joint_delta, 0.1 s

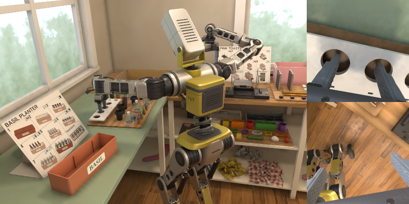R joints 2 105 32 120 -58 110 -141, 281 -350 1117, 0 0 -100, 0 -100 0, 110. L joints 88 39 -100 58 94 -80 66, 569 316 857, 0 0 -100, 72 -69 0, 60. Torso joints 374. Base. Camera -1021 865 1583, 79 -47 -39, -53 -85 -6

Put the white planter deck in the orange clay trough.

L496500500500498504500500 B500500500
